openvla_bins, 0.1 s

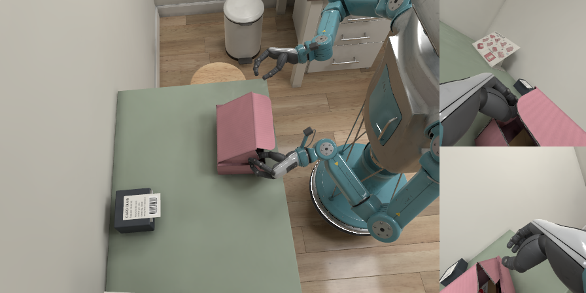R 141 -247 1227, -63 77 -7, -75 -58 32, 20, tips 15 29 124, 21 65 126, 4 64 125. L 106 41 1141, -90 -25 36, 39 -83 40, 1, tips 17 -37 124, 21 -52 126, 5 -53 125. Base. Camera 1143, -4 -45 -89

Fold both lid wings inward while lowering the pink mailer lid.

128 128 128 128 128 128 54 128 128 128 128 128 128 128 128 128 128 128 128 128 128 128 0 128 128 128 128 128 128 128 128 128 128 128 128
